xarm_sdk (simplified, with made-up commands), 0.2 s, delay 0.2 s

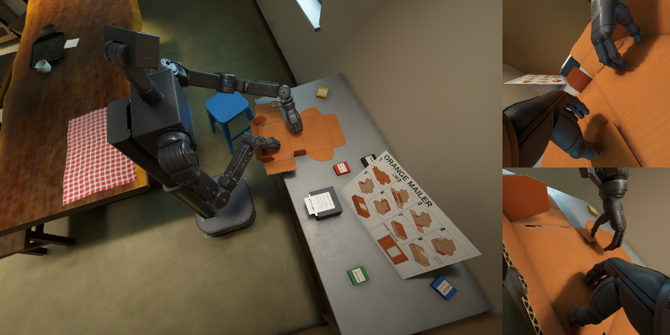R 426 -34 15, -1 0 -100, 97 25 -1, 49, tips 13 8 105, 18 69 105, 4 71 105, -10 71 102, -23 73 92. L 581 28 30, 17 -15 -97, 5 99 -14, 49, tips 12 -9 104, 17 -70 105, 4 -71 105, -10 -71 102, -23 -73 92. Base. Camera 305 -661 1119, -1 45 -89, 95 -27 -14
right.set_servo_cartesian([425.7, -34.4, 14.8, -179.7, -0.1, 104.6])
right.set_gripper_position(516)
right.move_thumb(12.8, 8.4, 104.8)
right.move_index(17.7, 69.2, 105.2)
right.move_middle(3.7, 70.5, 104.9)
right.move_ring(-10.4, 70.8, 102.2)
right.move_little(-22.6, 72.8, 92.1)
left.set_servo_cartesian([581.4, 28.5, 29.5, -171.7, 10.2, 178.5])
left.set_gripper_position(519)
left.move_thumb(11.6, -8.7, 104.1)
left.move_index(17.2, -70.1, 105.4)
left.move_middle(3.7, -71.0, 105.0)
left.move_ring(-10.4, -71.2, 102.2)
left.move_little(-22.6, -72.8, 92.1)
base.move(0.0, 0.0, 0.0)

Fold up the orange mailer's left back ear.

right.set_servo_cartesian([425.4, -35.5, 6.5, -178.4, -0.1, 104.6])
right.set_gripper_position(590)
right.move_thumb(12.8, 7.4, 103.8)
right.move_index(18.7, 73.3, 105.5)
right.move_middle(2.8, 77.8, 106.8)
right.move_ring(-10.5, 71.4, 102.2)
right.move_little(-23.1, 73.4, 91.7)
left.set_servo_cartesian([585.0, 44.7, 49.3, -171.7, 10.1, 178.5])
left.set_gripper_position(525)
left.move_thumb(12.9, -7.8, 104.2)
left.move_ring(-10.4, -71.9, 102.2)
left.move_little(-22.5, -72.8, 92.2)
base.move(0.2, 0.0, 0.0)
